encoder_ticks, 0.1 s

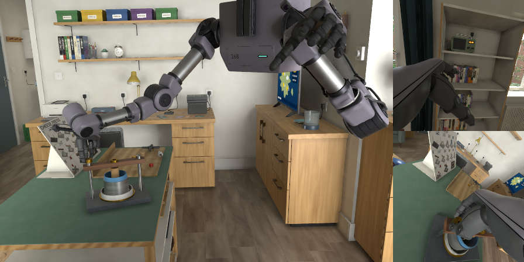R joints 40 10 42 -22 -106 126, 514 -470 196, 0 -1 -100, -72 -69 1, 18, tips 21 32 124, 22 62 125, 5 68 126, -12 43 55, -28 40 51. L joints 19 38 126 2 -74 80, 566 429 598, 79 -15 -59, -46 -78 -42, 96, tips 15 12 123, 26 -105 124, 5 -106 125, -16 -106 122, -40 -102 103. Torso joints 803. Base. Camera 1095 722 607, -69 -68 -24, -70 71 -2
2506,2166,2527,1797,844,3485,18,21,32,124,22,62,125,5,68,126,-12,43,55,-28,40,51,2266,2476,3487,2068,1203,2961,96,15,12,123,26,-105,124,5,-106,125,-16,-106,122,-40,-102,103,803,0,0,2048

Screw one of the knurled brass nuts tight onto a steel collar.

2501,2164,2537,1801,837,3482,17,22,33,123,22,62,125,5,68,125,-12,43,56,-27,39,51,2264,2477,3487,2069,1204,2962,96,15,12,123,26,-105,124,5,-106,125,-16,-106,122,-40,-102,103,803,0,0,2048
